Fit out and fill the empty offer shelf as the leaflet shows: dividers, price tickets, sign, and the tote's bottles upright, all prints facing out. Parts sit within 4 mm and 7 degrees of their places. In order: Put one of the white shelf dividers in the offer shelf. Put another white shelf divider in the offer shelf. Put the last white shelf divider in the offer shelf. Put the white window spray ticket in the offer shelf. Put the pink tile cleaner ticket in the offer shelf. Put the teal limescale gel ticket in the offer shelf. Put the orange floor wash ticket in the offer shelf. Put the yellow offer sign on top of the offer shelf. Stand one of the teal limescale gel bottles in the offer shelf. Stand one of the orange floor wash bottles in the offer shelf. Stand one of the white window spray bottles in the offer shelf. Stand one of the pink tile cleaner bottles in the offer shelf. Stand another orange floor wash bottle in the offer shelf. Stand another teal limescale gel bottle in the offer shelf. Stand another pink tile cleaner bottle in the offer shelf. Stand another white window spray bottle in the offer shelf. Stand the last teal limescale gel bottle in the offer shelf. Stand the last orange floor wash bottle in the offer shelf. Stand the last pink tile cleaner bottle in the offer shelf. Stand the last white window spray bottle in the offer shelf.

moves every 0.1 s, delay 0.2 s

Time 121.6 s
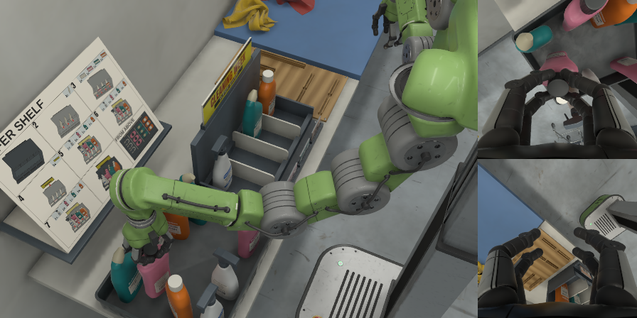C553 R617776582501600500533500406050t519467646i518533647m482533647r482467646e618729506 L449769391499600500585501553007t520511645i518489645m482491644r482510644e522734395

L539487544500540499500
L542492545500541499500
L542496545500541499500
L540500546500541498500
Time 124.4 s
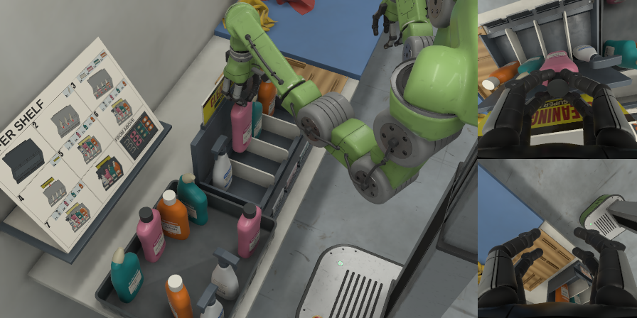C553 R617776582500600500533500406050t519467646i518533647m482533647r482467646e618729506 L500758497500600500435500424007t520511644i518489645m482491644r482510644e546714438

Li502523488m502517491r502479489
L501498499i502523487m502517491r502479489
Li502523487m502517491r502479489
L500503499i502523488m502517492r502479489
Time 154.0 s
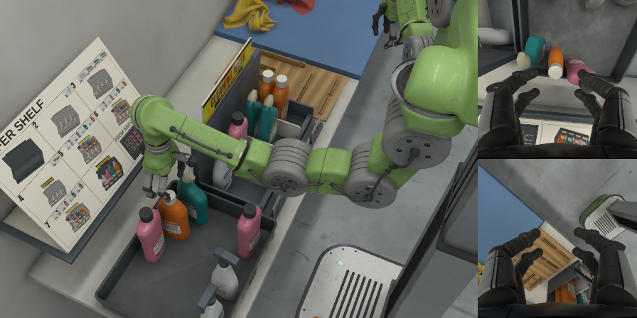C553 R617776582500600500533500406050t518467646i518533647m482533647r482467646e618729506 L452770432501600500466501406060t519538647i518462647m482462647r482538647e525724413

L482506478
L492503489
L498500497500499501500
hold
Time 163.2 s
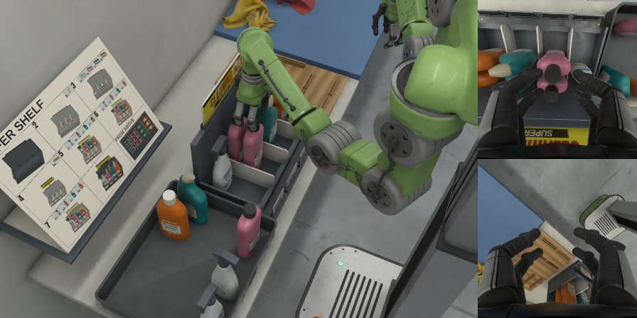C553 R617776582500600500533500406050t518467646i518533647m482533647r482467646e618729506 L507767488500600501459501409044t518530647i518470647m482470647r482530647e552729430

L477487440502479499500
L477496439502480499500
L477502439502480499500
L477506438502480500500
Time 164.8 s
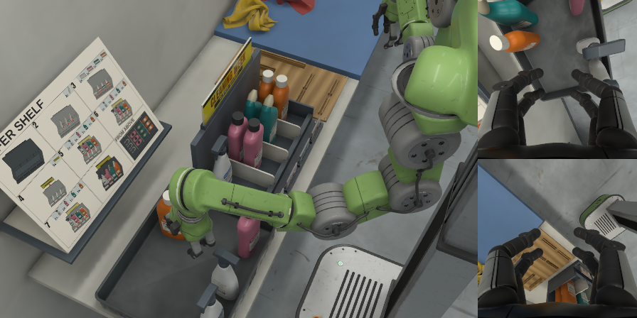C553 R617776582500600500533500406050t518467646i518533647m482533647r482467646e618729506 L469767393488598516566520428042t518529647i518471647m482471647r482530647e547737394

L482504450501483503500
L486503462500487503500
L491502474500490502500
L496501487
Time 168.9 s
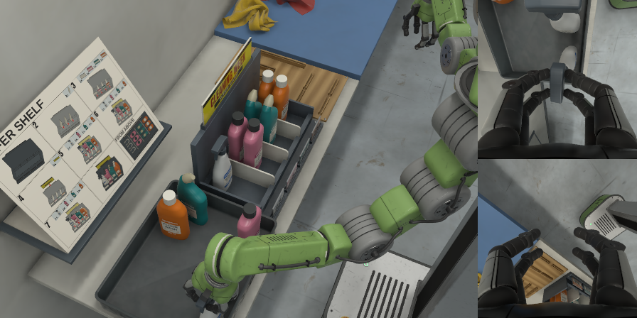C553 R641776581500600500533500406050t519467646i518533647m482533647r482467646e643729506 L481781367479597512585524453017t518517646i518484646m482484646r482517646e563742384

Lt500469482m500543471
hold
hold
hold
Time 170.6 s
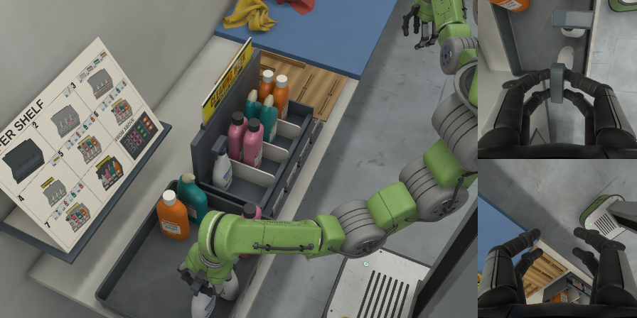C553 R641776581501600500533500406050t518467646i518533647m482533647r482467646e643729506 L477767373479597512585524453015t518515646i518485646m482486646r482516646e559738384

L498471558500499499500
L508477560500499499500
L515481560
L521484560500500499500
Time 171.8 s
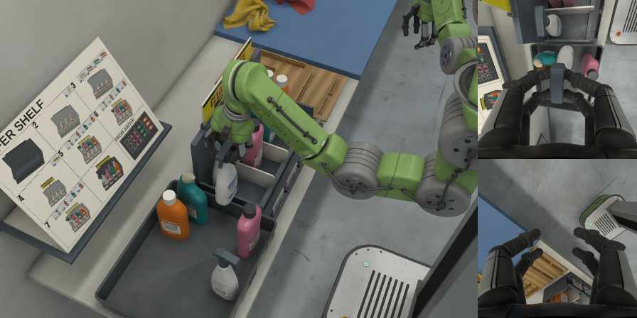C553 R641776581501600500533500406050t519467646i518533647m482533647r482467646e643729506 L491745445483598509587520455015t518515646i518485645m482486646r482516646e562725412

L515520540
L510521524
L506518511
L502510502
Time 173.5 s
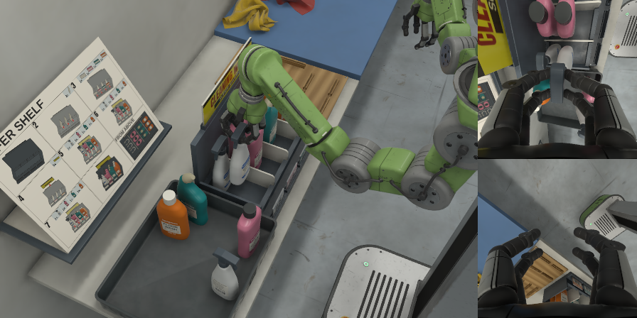C553 R641776581500600500533500406050t519467646i518533647m482533647r482467646e643729506 L499756466483598510588520456015t518515646i518485645m482486646r482516646e564735422

L500501499
L500507500500500499500
L499515500
L499523499e504510497
L499528499e507510496
Re500499501 L500529500e506512496
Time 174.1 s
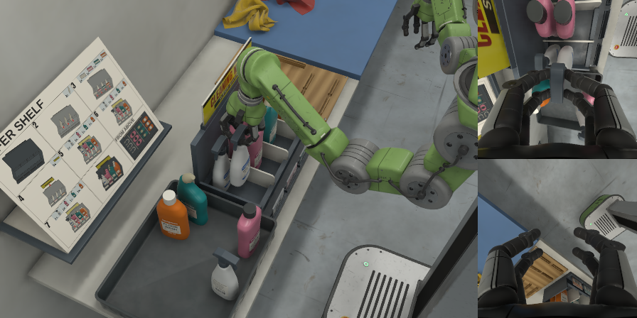C553 R641776581500600500533500406050t518467646i518533647m482533647r482467646e643729506 L499760467484598509588519456015t518515646i518485645m482486646r482516646e564736422

L501525500
L501518499
L500512499
L501509499
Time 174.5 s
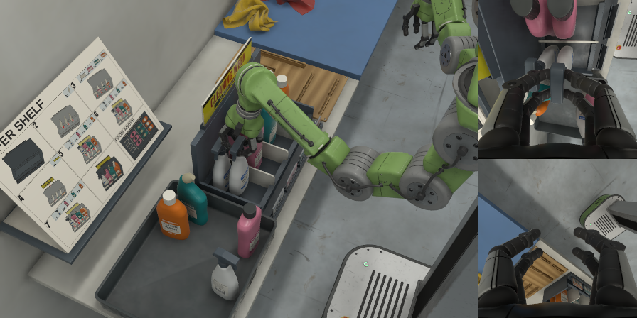C553 R641776581500600500533500406050t518467646i518533647m482533647r482467646e643728506 L498772467484598509588518456015t518515646i518485645m482486646r482516646e567741421

L501505499
hold
hold
hold
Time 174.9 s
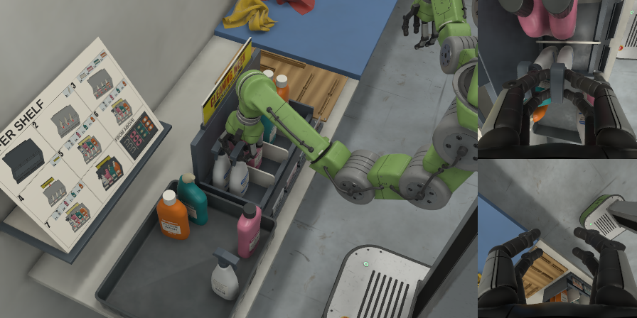C553 R641776581500600500533500406050t519467646i518533647m482533647r482467646e643728506 L498776467484598509588519456015t518515646i518485645m482486646r482516646e568743420

L501500498500501500500t500483493i500523490m500524489r500476489
Lt500499500i500501500m500501500r500499500
L501500499500500500500t500501500i500499500m500499500r500501500
L501499499t500501500i500499500m500499500r500501500
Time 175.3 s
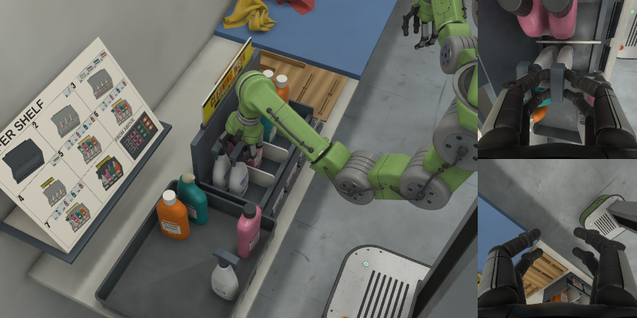C553 R641776581500600500533500406050t518467646i518533647m482533647r482467646e643728506 L498777467484598509587519455016t518516646i518484646m482486646r482517646e568743420

L502491498t500501499i500499499m500499499r500501499
L503480496500501500500t500502499i500498499m500499499r500502499
L503472495500507500500t500509500i500491500m500490500r500509500
L502471494499514499500t500514501i500486501m500484501r500514501
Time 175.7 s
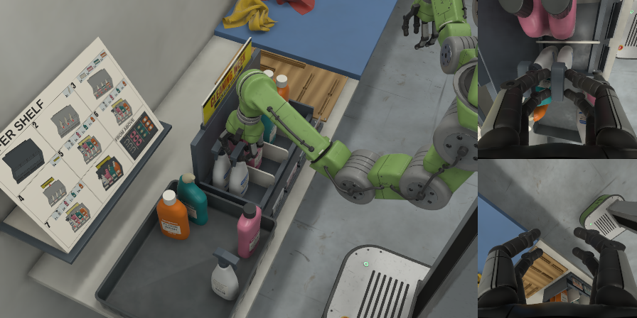C553 R641776581500600500533500406050t519467646i518533647m482533647r482467646e643728506 L498775467484598509587519455021t518518646i518482646m482483646r482519646e568743420

L498475493499524499500t500513501i500486501m500485501
L494479493498532498500
L490484492498536498500
L488486492498536499500
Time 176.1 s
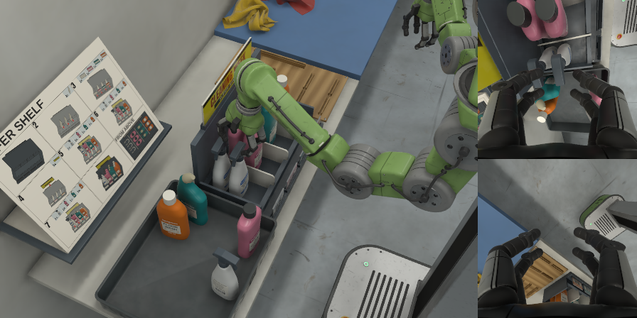C553 R641776581500600500533500406050t518467646i518533647m482533647r482467646e643728506 L498764465487598512574518435048t518532647i518469646m482469647r482532647e565738420

Re500501500 L487488491498536499500r500501500e485474499
L487489492498536499500
L485490491498536500500
L484493491498536500500
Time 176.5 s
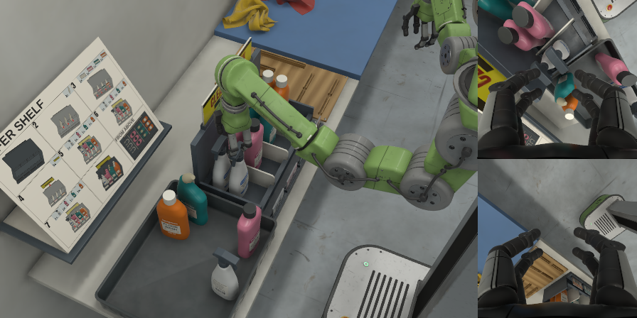C553 R641776581500600500533500406050t519467646i518533647m482533647r482467646e643729506 L493758462496599513532514406052t518534647i518466646m482466647r482533647e559729420

L482494490498537500500
L482496491498537501500
L482499491498536501500
L483500491498536501500
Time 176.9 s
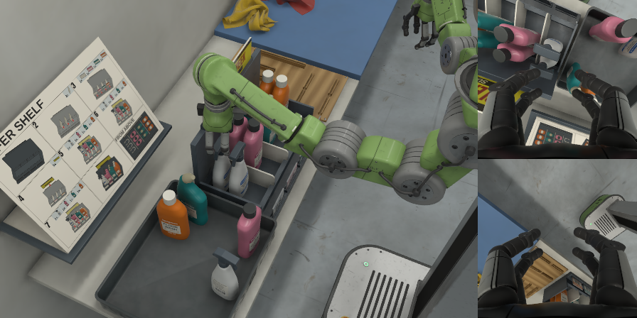C553 R641776581500600500533500406050t518467646i518533647m482533647r482467646e643729506 L487756459502599511488511401052t518534647i518466646m482466647r482534647e552718421

L483502491499536502500
L483503492499536502500
L483506492499536502500
L482507492499536503500
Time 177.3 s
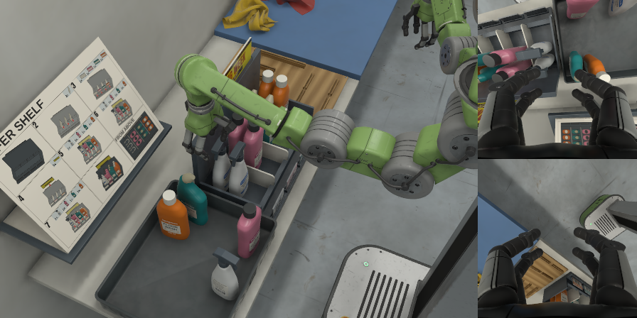C553 R641776581500600500533500406050t519467646i518533647m482533647r482467646e643729506 L479757456506600506436509424052t518534647i518466646m482466647r482534647e545711421

L483510492499536503500
L484512493499536503500
L486513494500536503500
L488514494500536503500
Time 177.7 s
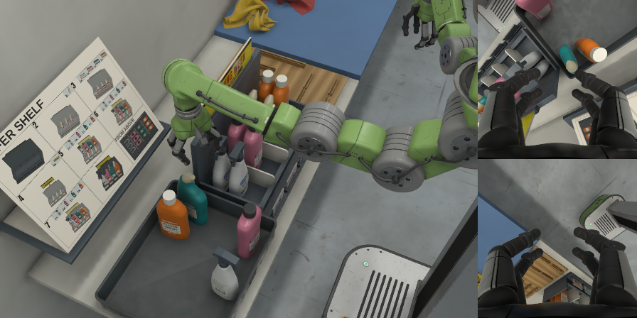C553 R641776581500600500533500406050t518467646i518533647m482533647r482467646e643729506 L471761453506600501406506466052t518534647i518466646m482466647r482534647e540706422

L490515495500536503500
L493516496501535503500
L495515496501533502500
L497514497501530502500
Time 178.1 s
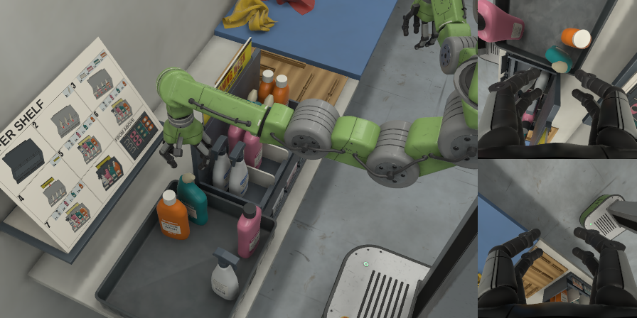C553 R641776581500600500533500406050t519467646i518533647m482533647r482467646e643729506 L466767451503600499401503517052t518534647i518466646m482466647r482534647e536705423

L498511498501523502500
L499509498501515502500
L500505499501507501500
L501501499
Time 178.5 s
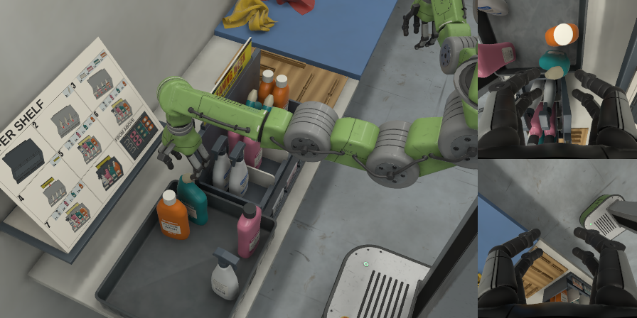C553 R641776581500600500533500406050t519467646i518533647m482533647r482467646e643729506 L464772451500600499415501553052t518534647i518466646m482466647r482534647e536706422

L501499499500500500500
hold
hold
L501505499t500497500i500503500m500503500r500497500
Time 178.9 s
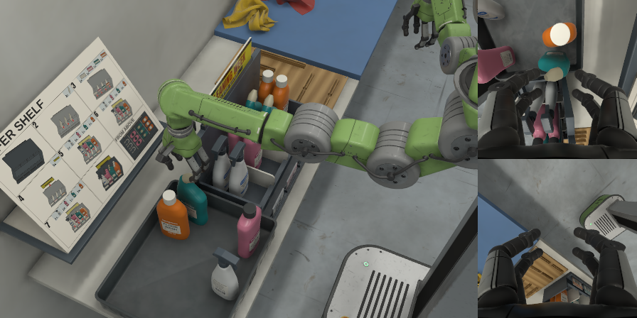C553 R641776581500600500533500406050t518467646i518533647m482533647r482467646e643729506 L464774450500600500417500556052t518534647i518466646m482466647r482534647e536707422

L502512499t500494500i500505500m500505500r500495500
L502520499500499500500m500505500r500495500
L501523499t500494500i500505500m500505500r500495500
L500520499t500494500i500505500m500506500r500495500
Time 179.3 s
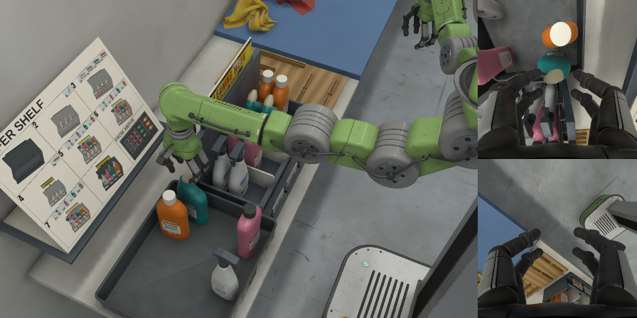C553 R641776581500600500533500406050t519467646i518533647m482533647r482467646e643729506 L464777451500600500417500556045t518530647i518469647m482469647r482531647e536708422

L500514499t500494500i500505500m500506500r500495500
L501508499t500494500i500505500m500506500r500495500
Lt500494500i500505500m500506500r500495500
Lt500494500i500505500m500506500r500495500
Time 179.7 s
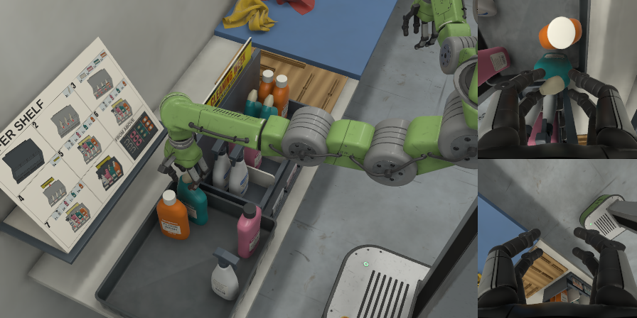C553 R641776581500600500533500406050t518467646i518533647m482533647r482467646e643729506 L464784451500600499417501555034t518524647i518474646m482475647r482526647e535710423

Lt500494500i500505500m500506500r500495500
Lt500494500i500505500m500506500r500495500
Lt500494500i500505500m500506500r500495500
Lt500494500i500505500m500506500r500495500
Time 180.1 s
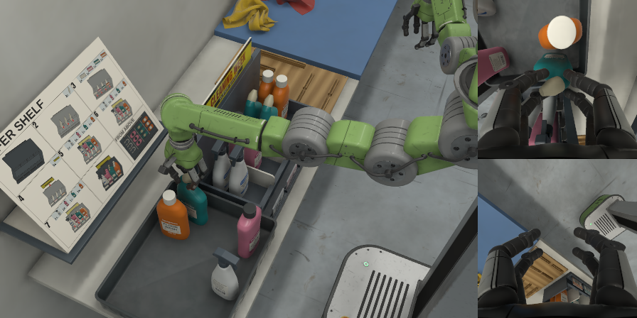C553 R641776581500600500533500406050t519467646i518533647m482533647r482467646e643729506 L464785451500600500417500555019t518515647i518480647m482483647r482519647e535711423

Lt500494500i500505500m500506500r500495500
Lt500494500i500505500m500506500r500495500
Li500505500m500506500r500495500
Lt500499499i500505500m500507499r500494500
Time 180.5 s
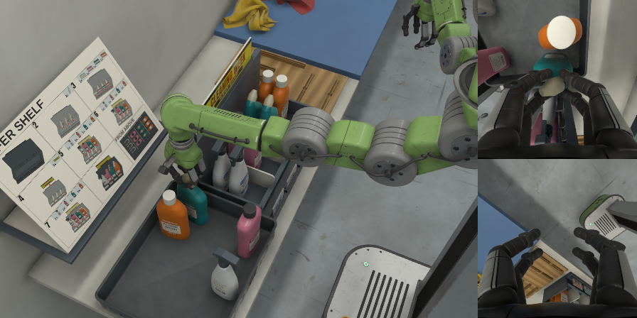C553 R641776581500600500533500406050t518467646i518533647m482533647r482467646e643729506 L464785451500600500417500555006t518508647i518486647m482489647r482514647e535711423

Li500505500r500494500
Li500505500r500494500
Li500506500r500499500
Lt500495498i500505498m500507497r500494497
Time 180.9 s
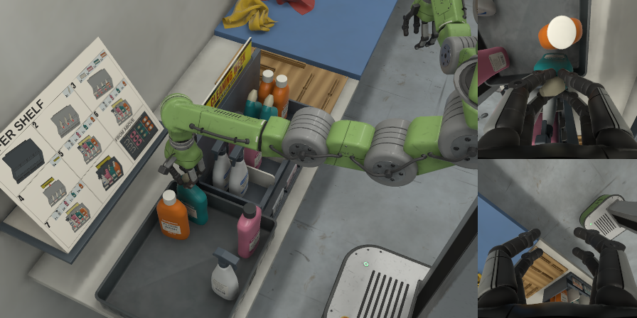C553 R641776581500600500533500406050t519467646i518533647m482533647r482467646e643729506 L464785451500600500417500555001t518508647i518491647m482493648r482508647e535711423

Lt500491496i500509495m500512494r500490494
Lt500489495i500511493m500516492r500485492
Li500512494
Lr500487494
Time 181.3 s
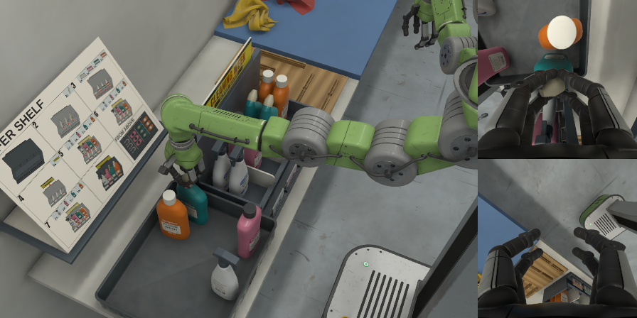C553 R641776581500600500533500406050t518467646i518533647m482533647r482467646e643729506 L464785451500600500417500555000t519506646i518493646m482494647r482507646e536711423

hold
L502497499
L502496499
hold
hold
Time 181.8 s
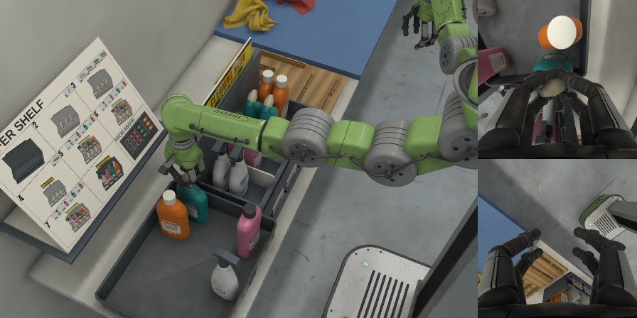C553 R641776581500600500533500406050t519467646i518533647m482533647r482467646e643729506 L464785451500600500417500555000t519505646i518493646m482495646r482506646e536711423

Lt500494497i500508496m500510495r500491496
hold
L502492499500499500500
L502483499
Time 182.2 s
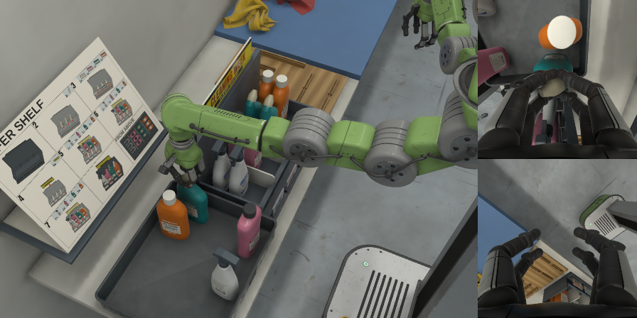C553 R641776581501600500533500406050t518467646i518533647m482533647r482467646e643729506 L464785451500600500417500555000t519505646i518493646m482495647r482506646e536711423

L508472498500495500500
L519462496500487500500m500511495r500490496
L533459494500479500500t499493497i500510496m500512495r500489495
L546461494500473500500t499492497i500511495m500514494r500488495
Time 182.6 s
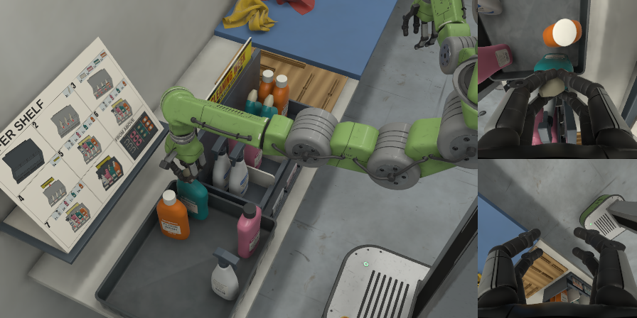C553 R641776581501600500533500406050t519467646i518533647m482533647r482467646e643728506 L466778450500600500414500551000t519505646i518493646m482494646r482506646e537710422

L554468496500471499500t499491496i500512494m500514493r500487494
L559474500500471498500
L559478508500471498500t500491496m500514493
L558481517500470498500
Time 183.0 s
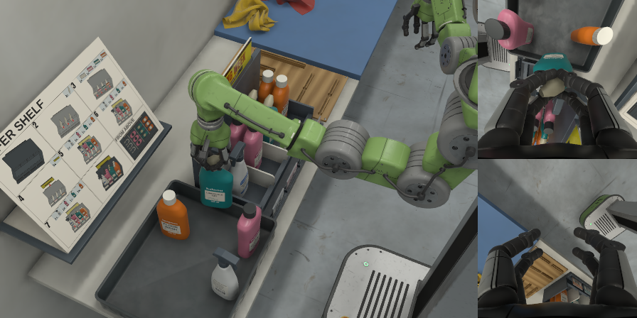C553 R641776581501600500533500406050t519467646i518533647m482533647r482467646e643728506 L482764449498600500402498521000t519505646i518493646m482495647r482506646e553715418

L552483527500470498500
Re500501500 L545484538500471498500e519492511
L538484546499472498500e509489518
Re500502500 L533484552500473498500e504485523
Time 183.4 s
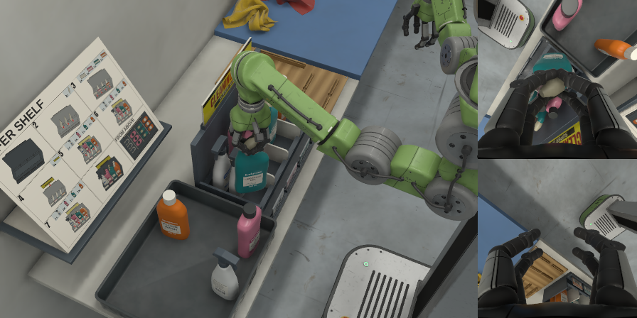C553 R641776581500600500533500406050t519467646i518533647m482533647r482467646e643729506 L505756455498600501402498480000t519505646i518493646m482495647r482506646e569718416

Re500503500 L530486554500474498500e501485526
L528488555501474499500
L527494555501474500500
L527501556501473500500
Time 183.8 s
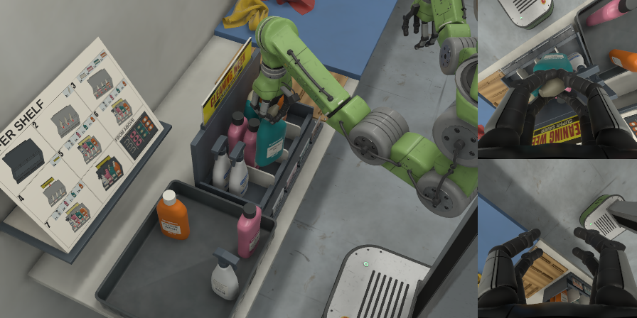C553 R641776581501600500533500406050t518467646i518533647m482533647r482467646e643729506 L519751475499600499417499444000t519505646i518493646m482495647r482506646e572713425

L524510551501475500500
L520518543501478500500
L514522530502484500500
L509520516502490500500
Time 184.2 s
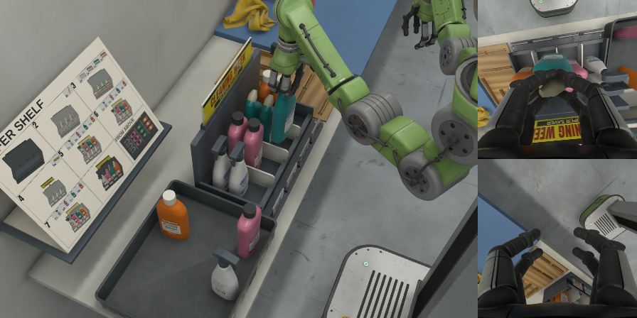C553 R641776582501600500533500406050t518467646i518533647m482533647r482467646e643729506 L530753500500600498446498416000t519505646i518493646m482495647r482506646e572714439

L504514505m500514493
L501505500
hold
L501498498501500500500
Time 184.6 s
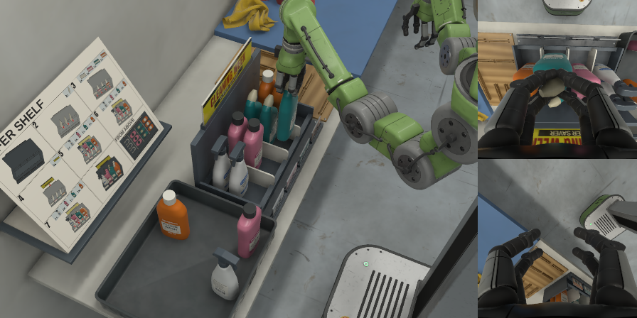C553 R641776582501600500533500406050t518467646i518533647m482533647r482467646e643729506 L533760507500600499457499410000t519505646i518493646m482495647r482506646e572721445

hold
Re500505502 L500502499
L499507500501501500500
L498516499501502500500
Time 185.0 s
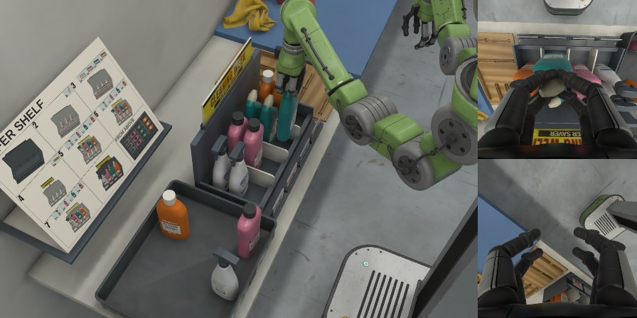C553 R641776581500600500533500406050t519467646i518533647m482533647r482467646e643729506 L533760507500600500457500410000t519505646i518493646m482495647r482506646e572721444

L498523499501502500500e500510499
L498529499500502500500e501511498
L499531500500502500500
L499527500501502500500
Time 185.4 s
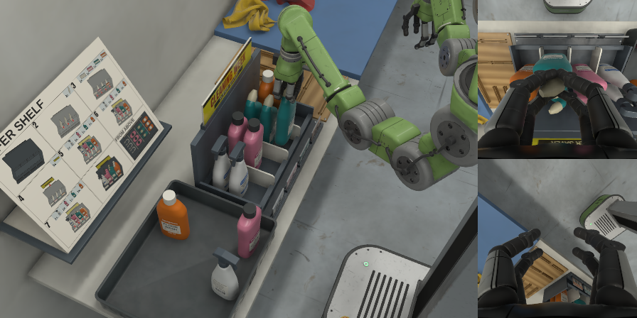C553 R641776582500600500533500406050t519467646i518533647m482533647r482467646e643731506 L532769508500600500455500411000t519505646i518493646m482495646r482506646e572725444

L500520499
L500513499
L501509498
L500504498
